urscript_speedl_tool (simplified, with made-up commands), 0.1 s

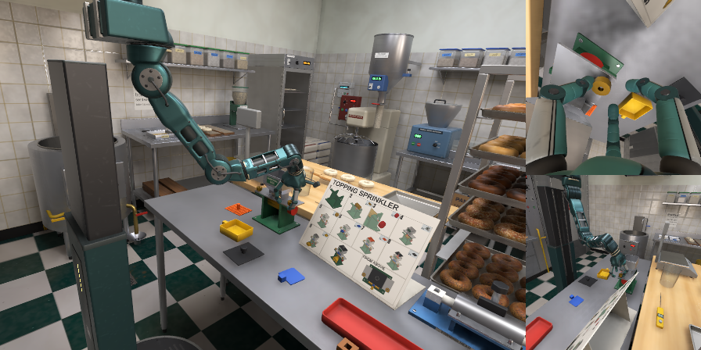R 131 485 1101, -15 98 16, -68 2 -73, 50, tips 0 -40 154, 26 15 152, -26 15 152. Base. Camera 634, 2 32 95, 100 -6 0

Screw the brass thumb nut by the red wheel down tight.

speedl(in_tool([0.055, 0.064, -0.010, 0.00, 0.00, 0.00]), a=5)
rq_move(179)
set_thumb([0.000, 0.012, -0.001])
set_index([0.000, 0.000, 0.000])
set_middle([0.000, 0.000, 0.000])
set_base([0.000, 0.000, -0.01])
